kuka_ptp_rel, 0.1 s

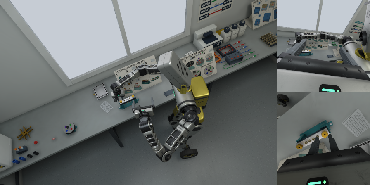R joints 70 29 -66 64 -112 94 -59, 564 -219 131, 0 0 -100, 100 -1 0, 31. L joints 71 38 -15 109 -56 82 -11, 346 98 559, -5 -97 -25, -100 5 3, 110. Torso joints 457. Base. Camera 307 735 1629, 4 -55 -83, -98 15 -15

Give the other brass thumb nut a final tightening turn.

R: PTP_REL {A1 -0.27, A2 2.59, A3 0.19, A4 4.80, A5 1.00, A6 1.05, A7 -1.89}
